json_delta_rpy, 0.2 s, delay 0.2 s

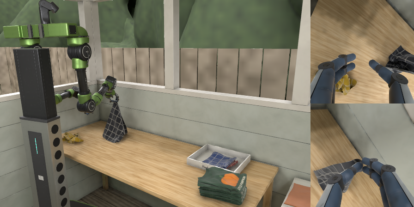R 543 -181 1135, 72 0 -69, 53 -64 56, 0, tips 0 -9 147, 12 8 148, -12 7 149. L 527 98 1002, 15 -21 -97, 18 -95 24, 30, tips 0 24 145, 12 -23 147, -12 -23 146. Base. Camera -1321 -1398 1659, 88 40 -25, 40 -91 -2

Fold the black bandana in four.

{"right": {"position": {"x": -2.2, "y": -4.4, "z": 29.7}, "rotation": {"roll": 3.7, "pitch": -2.1, "yaw": -2.3}}, "left": {"grip": 0.24}}
